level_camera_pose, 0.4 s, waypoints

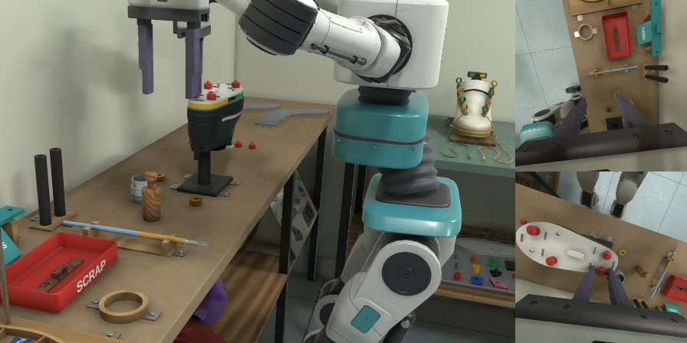R -132 247 1276, 0 100 0, -11 0 -99, 29. L -147 193 997, 0 100 0, -96 0 28, 70. Base. Camera 485, 1 32 95, 100 -4 0
R467562569500600500489500401029 L463548499500600500404500528070 B500500500

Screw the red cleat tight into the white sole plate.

R467562569500600500500500400000
